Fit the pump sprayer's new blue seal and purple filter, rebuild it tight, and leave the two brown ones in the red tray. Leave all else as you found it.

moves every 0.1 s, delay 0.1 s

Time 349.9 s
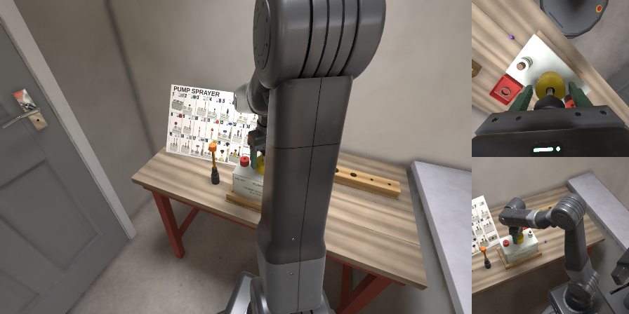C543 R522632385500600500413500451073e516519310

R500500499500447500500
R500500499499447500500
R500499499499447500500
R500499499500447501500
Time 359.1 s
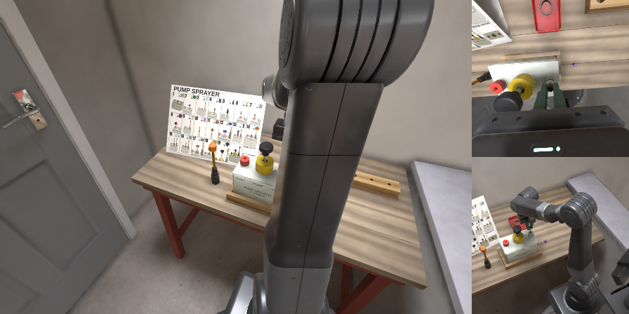C543 R539625382499600500592500461011e522518306

R520527541
R520529541501500499500
R519531539
R518534536
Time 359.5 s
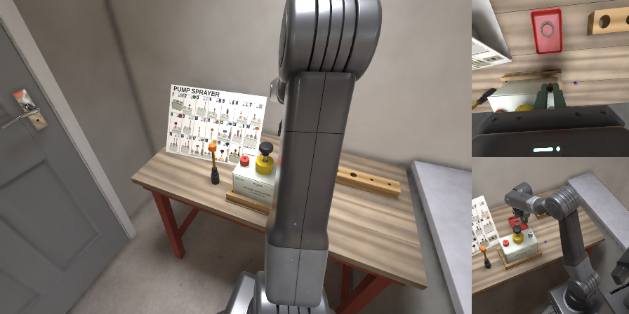C543 R547636399500600499592500461011e525525326

R515537532
R512538526
R508531516
R504522507
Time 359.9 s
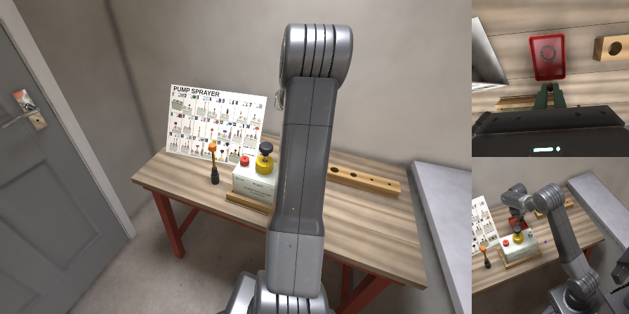C543 R554652414500600499592500461011e529537345

R501512502
R500505500
hold
R500500499
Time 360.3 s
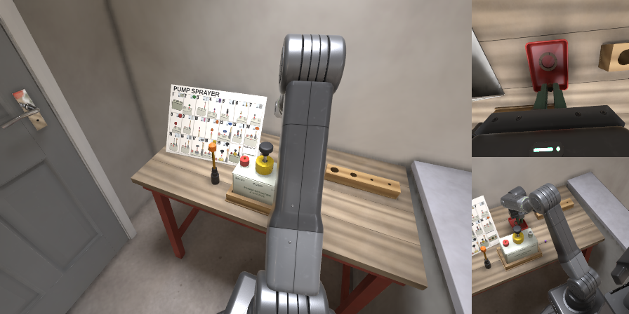C543 R555659416500600500592500461011e530541349

hold
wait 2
R499507499
R499515499
R500522500
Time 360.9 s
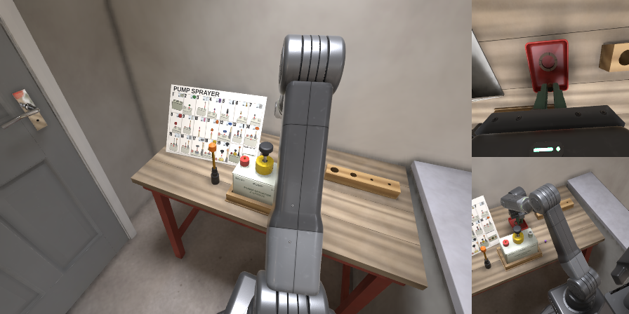C543 R555660416500600500592500461011e530542350

R500524500
R500518499
R500508499
hold
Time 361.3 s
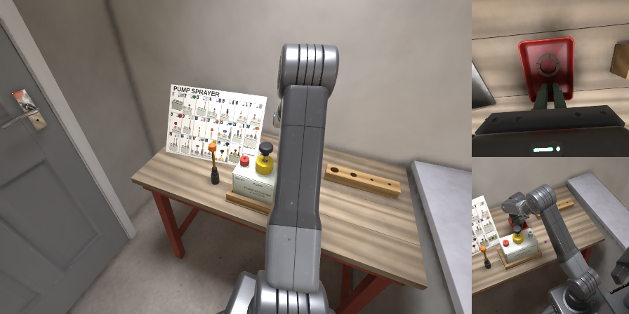C543 R555670416500600500592500461011e531546354

R500500499500500500515
R500500499500500500508
hold
hold
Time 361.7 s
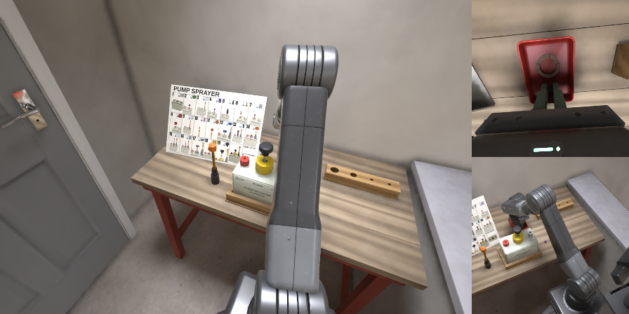C543 R555670416500600500592500461015e531546355

hold
hold
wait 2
R500490499
R500479497500499500500
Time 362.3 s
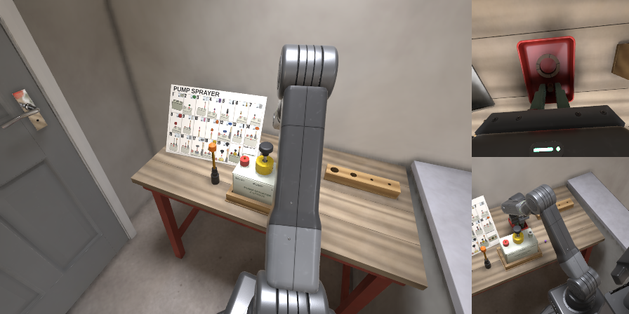C543 R555670416500600500592500461019e531546355

R501468490501494500500
R503461480500486500500
R505461464500472500500
R507467450500460500500
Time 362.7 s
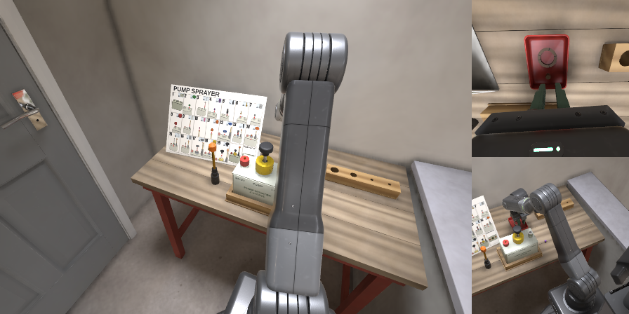C543 R556658412500600500596500471019e530538346

R509475442500454500500
R509484439499453500515
R509499441499455500500
R508513448500458500500
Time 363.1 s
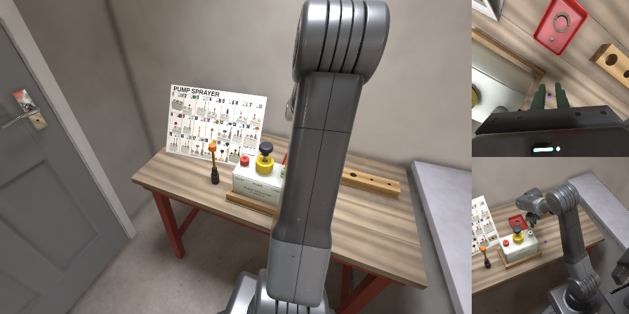C543 R559646388500600501593500536019e530525326

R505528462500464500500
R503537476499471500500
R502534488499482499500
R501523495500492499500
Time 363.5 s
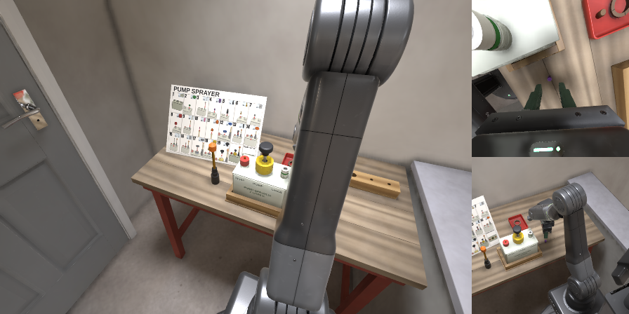C543 R562657371499600500560500580034e533525324

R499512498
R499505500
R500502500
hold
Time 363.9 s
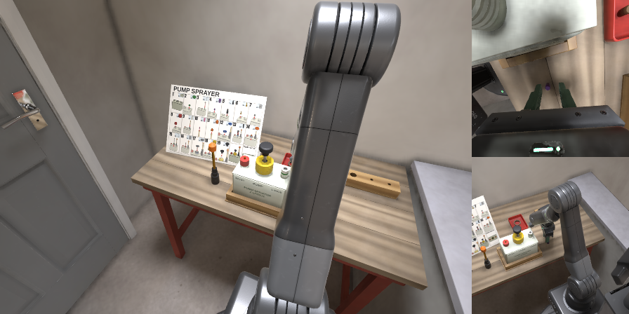C543 R562664370500600500555500584034e534527329

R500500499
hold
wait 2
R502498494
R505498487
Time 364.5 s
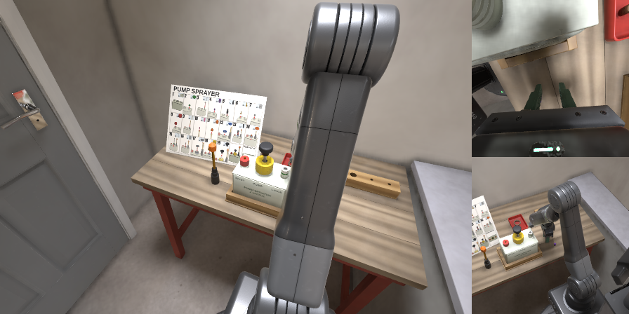C543 R562665370500600500555500584034e534528329

R508499476
R511501470
R509507474
R506512483
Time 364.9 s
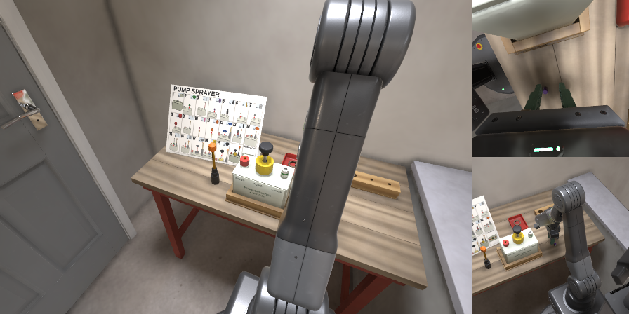C543 R565665361500600500555500584034e536526325

R503512492
R500510497
R499507499
R500504500
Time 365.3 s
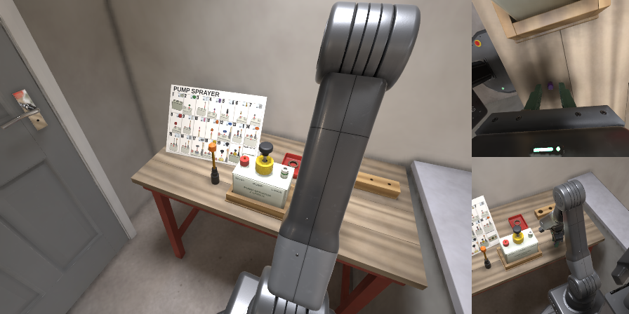C543 R567670357500600500555500584034e539528328

R500502500
hold
hold
R500499499500499500466
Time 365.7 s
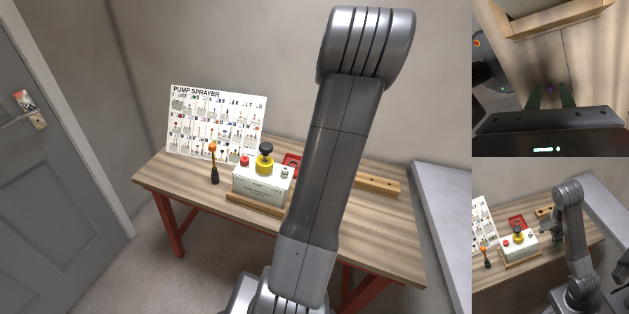C543 R567671357500600500555500584034e539528329

hold
hold
hold
hold
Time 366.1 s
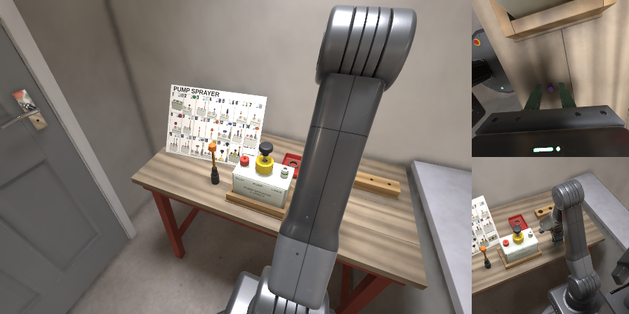C543 R567671357500600500554500584030e539528329

hold
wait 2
R499494499
R498486500500502500500
R494470504500509500500
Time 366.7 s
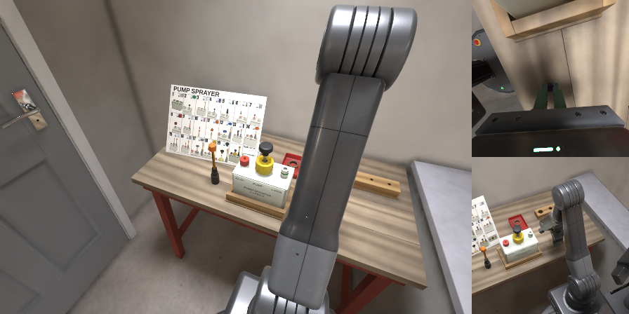C543 R567670357500600500554500584011e539528328

R488455509500519500500
R479449514500532500500
R473450518500543501500
R470452522500548501500
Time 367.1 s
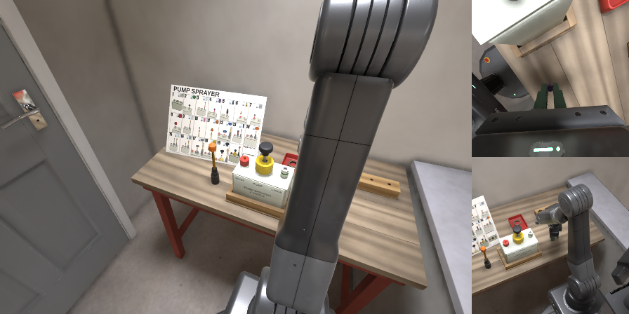C543 R562653361500600500576499565011e531520313

R469454523500549501500
R468455524499548501500
R469458523499544501500
R472469521500533501500
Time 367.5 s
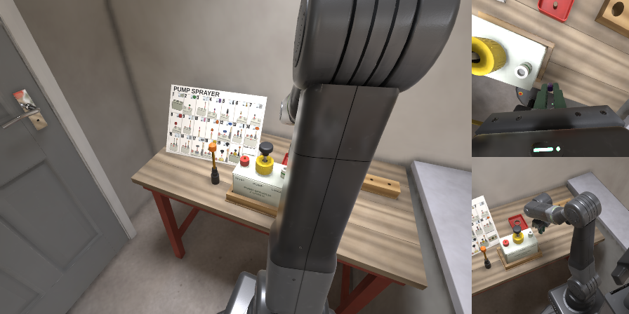C543 R548632371500600500600500497011e524517302

R476481517500521501500
R485496511500511500500
R492507506500504500500
R497509502
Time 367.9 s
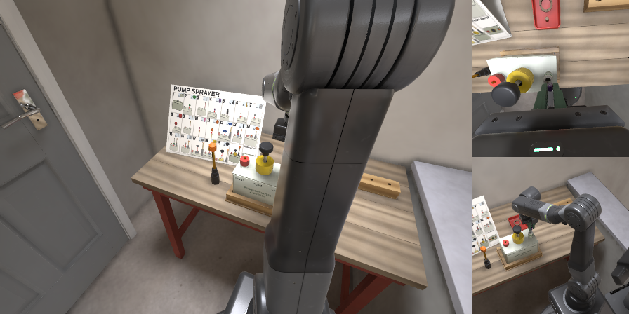C543 R538623378500600500593500462011e521517301

R500506500
hold
R500500499
hold
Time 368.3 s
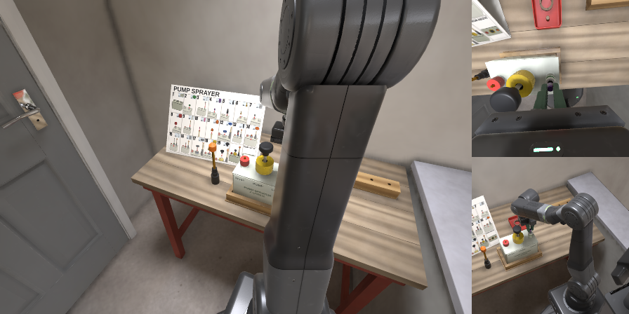C543 R538626379500600500592500461011e521517303

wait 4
R500503499501501500500
R500505499
R500505499
R501504500
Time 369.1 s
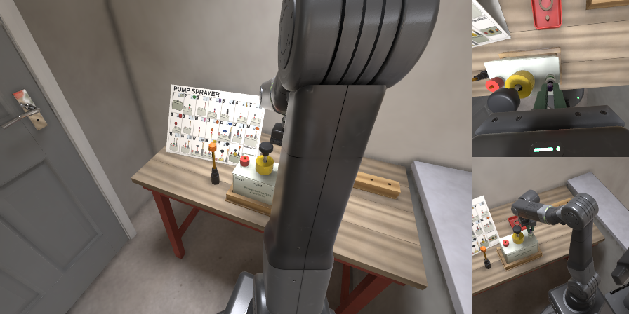C543 R537627378500600500592500461011e521517303

R501504499
R500505499
R500506499
R500505500
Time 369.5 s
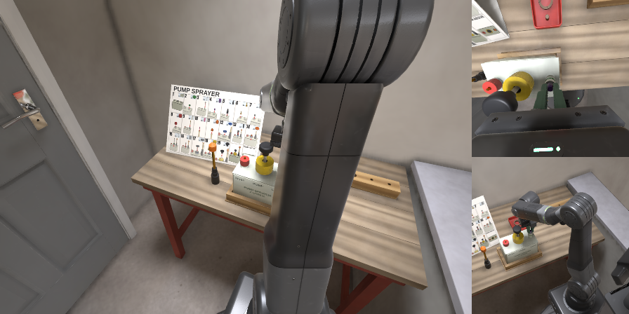C543 R538630378500600500592500461011e521517304

R500503500
hold
hold
R500501499500500500519
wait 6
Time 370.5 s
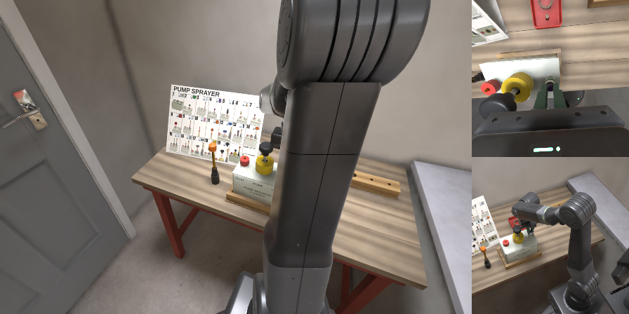C543 R538631379500600501592500461011e521517305

hold
hold
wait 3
R500493500
R500483500
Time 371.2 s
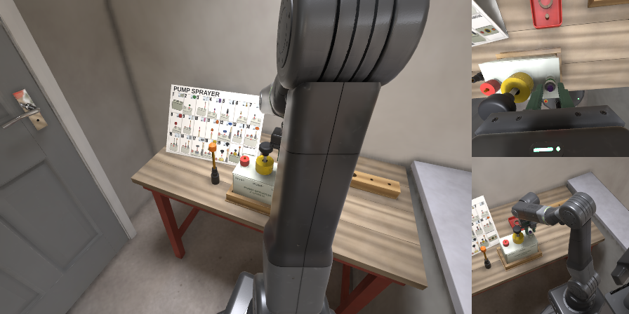C543 R538631378500600500592500461030e521518305

R499465499500496500500
R497450500500491500500
R489448504500485500500
R477456509500480500518
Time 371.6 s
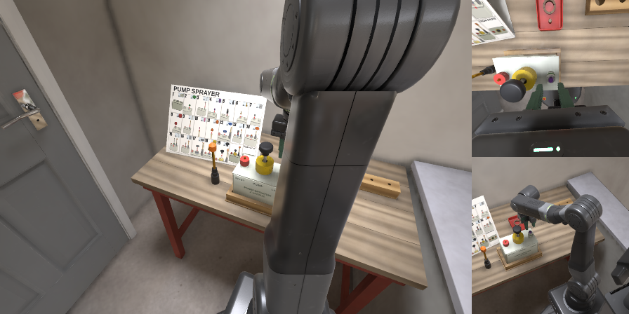C543 R537617379500600501594500467030e521516297

R461473516500476500500
R448491522499473500500
R442506525499471500500
R440516526500471500500
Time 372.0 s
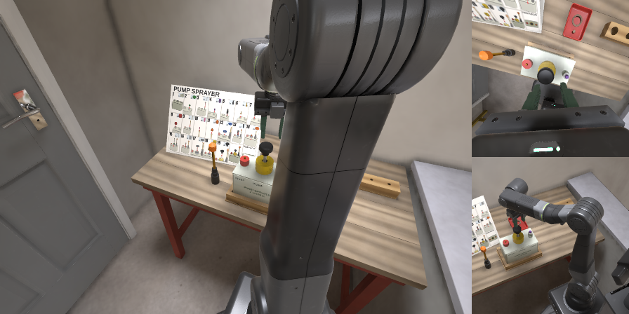C543 R521604386500600500600500502048e518516298

R440521525500471501500
R441522525500471501500
R444521523501476501500
R450519520501482501500
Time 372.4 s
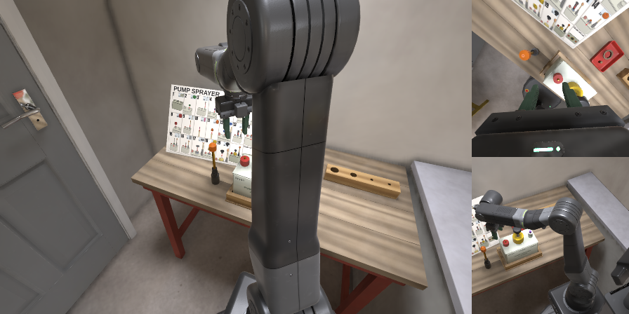C543 R495612397500600500590500544048e509520311

R465515515500489501500
R480512509
R491508503501499501500
R497504500
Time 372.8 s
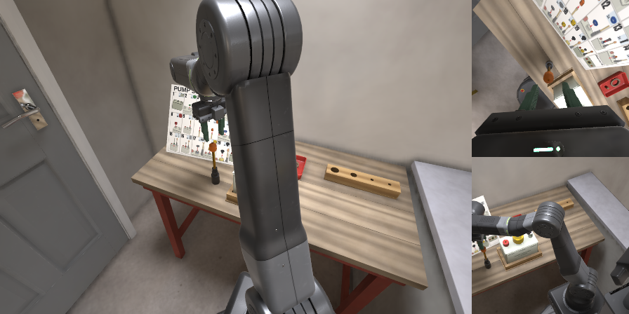C543 R479619403500600499580500560048e501525321

R500502499
hold
hold
hold
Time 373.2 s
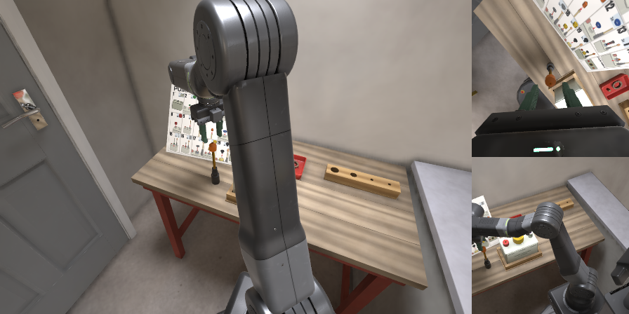C543 R478620404500600500580500560048e501525321

R501506499
R500513499
R500520499
R501524499
R501520499
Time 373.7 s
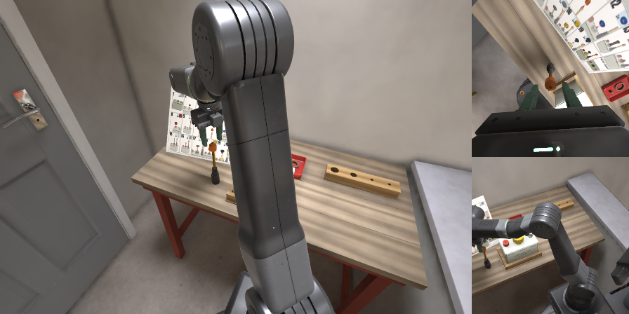C543 R478626404500600500580500560048e500526323

R501512499
R501506499
R501503499
R500502499
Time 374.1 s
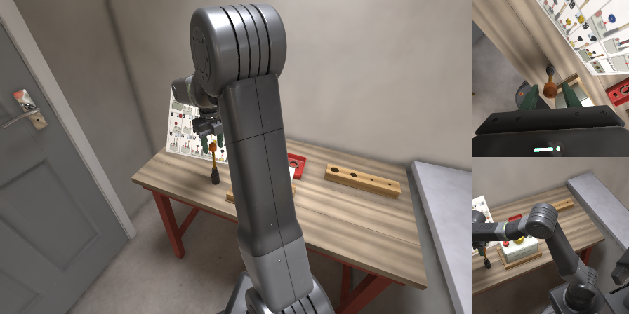C543 R478632403500600500580500560048e498528325

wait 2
R501499499500500500460
R501499499500500500460
R501499499500500500460
hold
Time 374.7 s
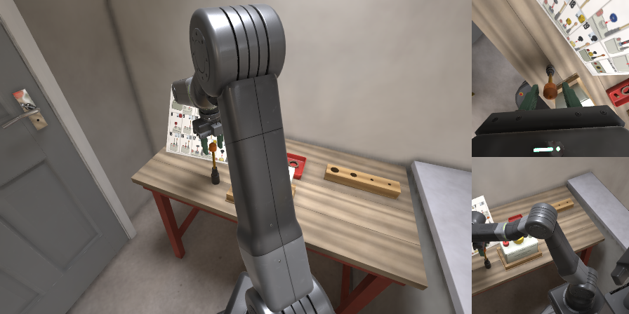C543 R478633403500600500580500560048e498528326

R500499499500500500463
hold
hold
hold
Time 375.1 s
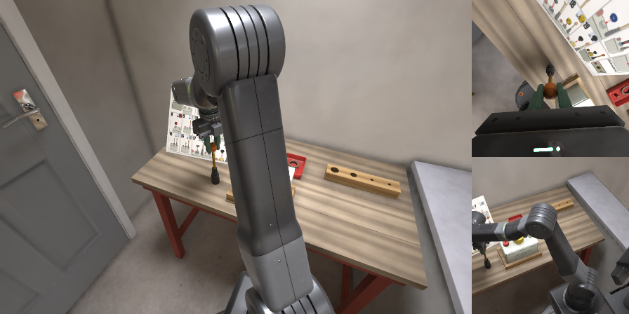C543 R478633403500600500580500560025e498528326

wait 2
R501493499
R501484499
R501468499500497500500
R501454499500494500500
R500443499500487500500
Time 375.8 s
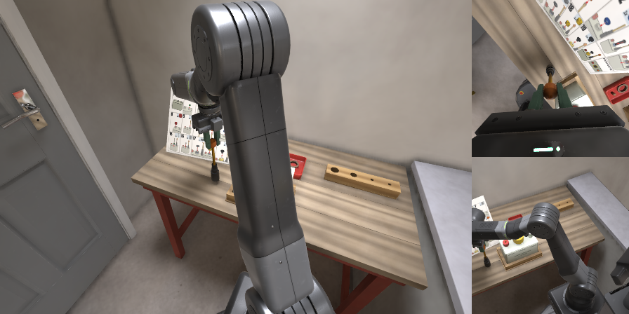C543 R478626403500600500579500561025e500526323

R501437499500479500500
R504436497500473500500
R510439495500471500500
R520444491500470499500
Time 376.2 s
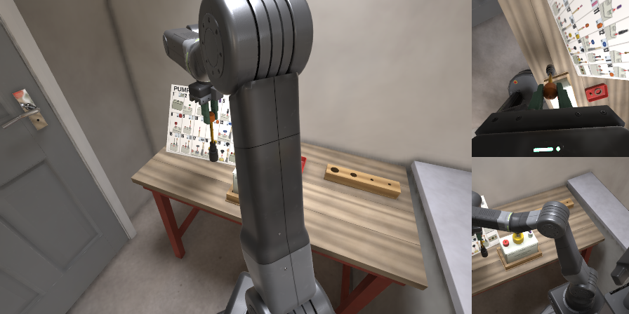C543 R478599403500600500558500582025e504522315

R530450487500469499500
R539457483500469500500
R545463480499469500500
R549469478500469500500
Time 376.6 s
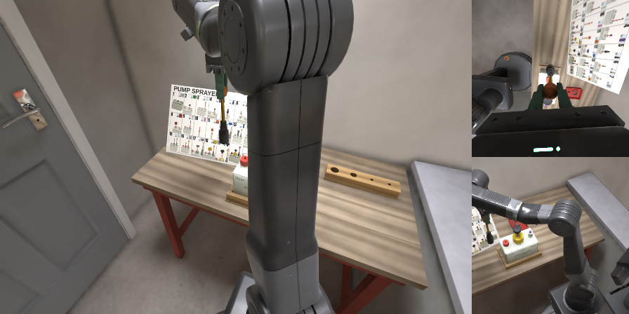C543 R491577398500600500514500599025e510519307

R552475478500469500500
R554478477500468499500
R554481477500469499500
R551490477500471499500
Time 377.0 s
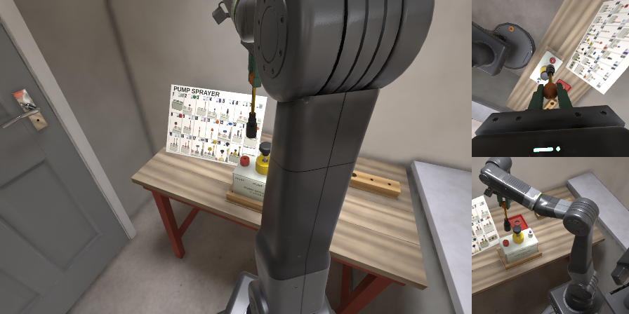C543 R513565389499600500466500594025e517516297

R547500479500473499500
R538513484500477499500
R528526488500482499500
R517538493500486500500
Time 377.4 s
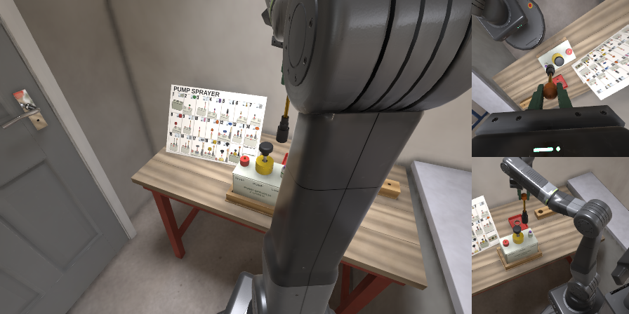C543 R533565380500600500432500573025e521515289

R508543497500489500500
R502537499500493499500
R500526499
R500514499
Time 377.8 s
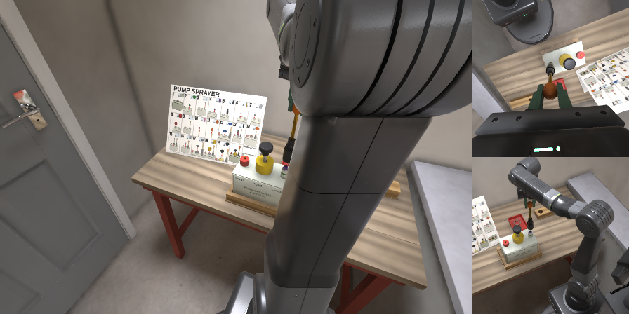C543 R538582378500600500420500561025e521515288

R500505499
R500502500
R500502500
hold
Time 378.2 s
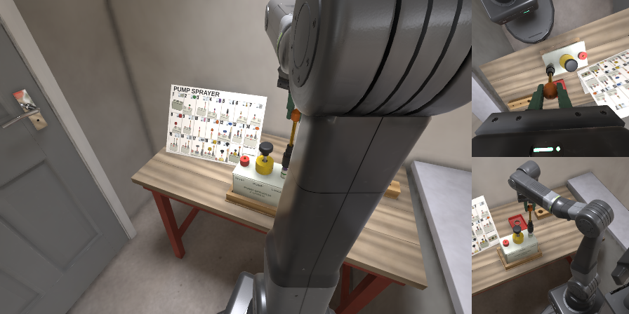C543 R538586378500600500420500560025e521515288

R500500499
hold
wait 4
R500504500
R500508501500499501500
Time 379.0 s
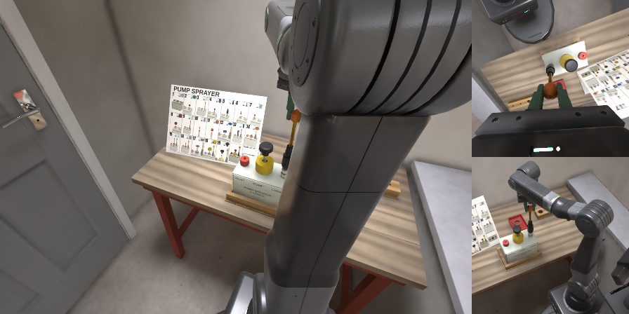C543 R538587378500600500420500560025e521515288

R500507501
R500504500500500500500
R500504499
R500506499
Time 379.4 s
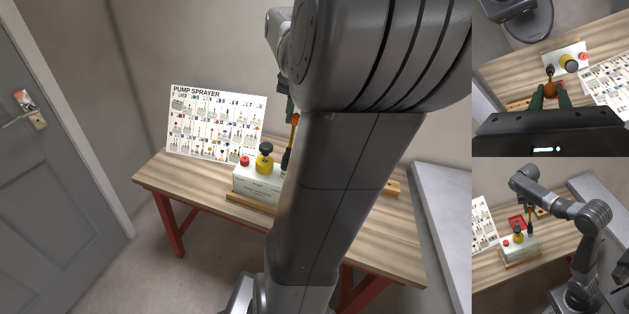C543 R538590379500600500420500560025e521515289

R500506499
R500506499
R500507499
R500507499
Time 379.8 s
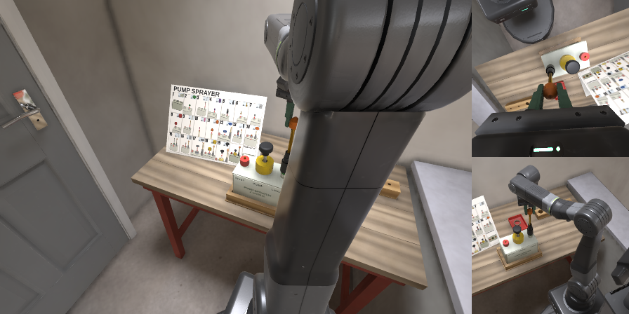C543 R538593379500600500420500560025e521515290

R500506500
R500505500
R500503499
hold
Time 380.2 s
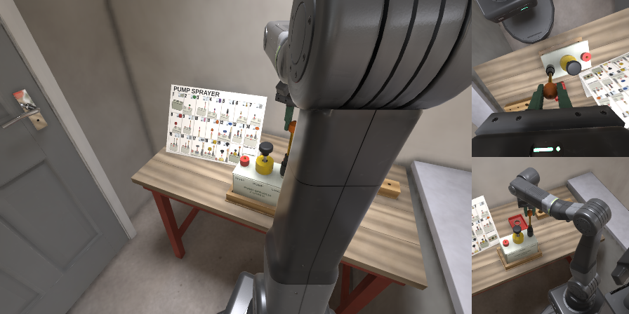C543 R538595379500600500420500560025e521515290

hold
R500501499500523500500
R500501499500546500500
R500501500500554500500
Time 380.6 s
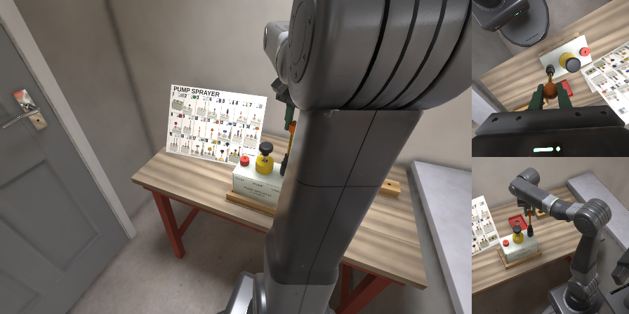C543 R538595379500600500436500577025e521515290

R500501500500555500500
R500501499500555500500
R500501499500555500500
R500501499500556500500
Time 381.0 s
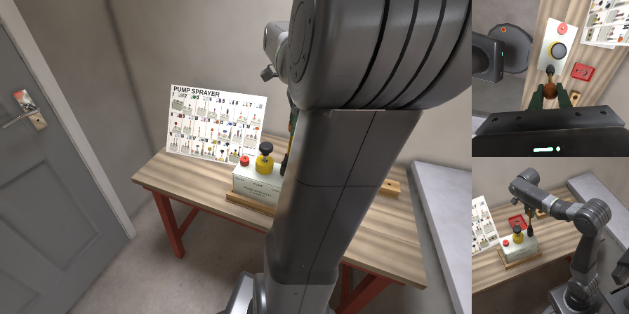C543 R538596379500600500514500599025e521515290

R500501500500556500500
R500501500500555500500
R500501499500555500500
R500501499500555500500
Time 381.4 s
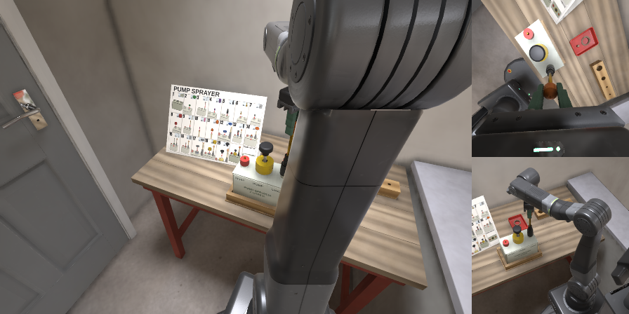C543 R538596379500600500583500556025e521515290

R500501499500555500500
R500501500500555500500
R500501500500555501500
R500501499500555501500
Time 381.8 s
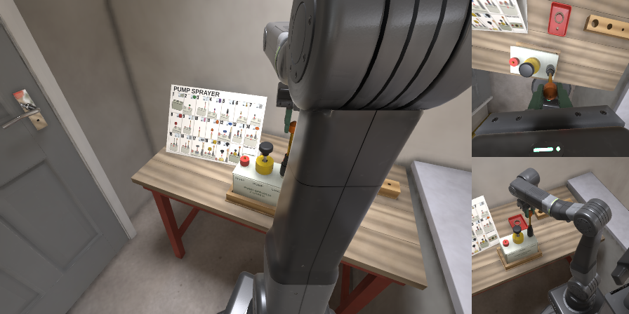C543 R538596379500600500597500476025e521515290

R500501499500555500500
R500501499500555500500
R500501500500555500500
R500501500500555501500
